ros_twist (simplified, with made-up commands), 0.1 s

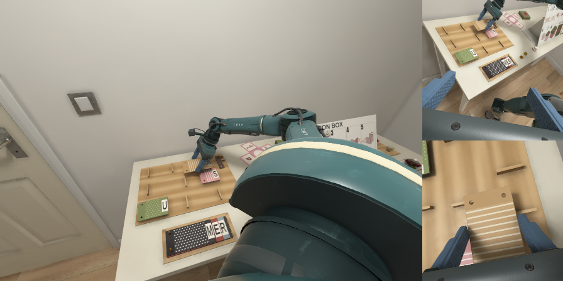R 472 -463 58, 29 39 -87, 80 -60 0, 75. L 345 49 337, 3 -79 -61, -98 -15 14, 110. Base. Camera 83 -70 569, 50 -65 -57, -79 -61 0

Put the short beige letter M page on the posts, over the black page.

right_twist: {linear: {x: -0.149, y: 0.183, z: 0.001}, angular: {x: 0.00, y: 0.00, z: 0.00}}
right_gripper: {position: 0.065}
left_twist: {linear: {x: 0.000, y: 0.000, z: 0.000}, angular: {x: 0.00, y: 0.00, z: 0.00}}
left_gripper: {position: 0.110}
cmd_vel: {linear: {x: 0.000, y: 0.000}, angular: {z: 0.00}}
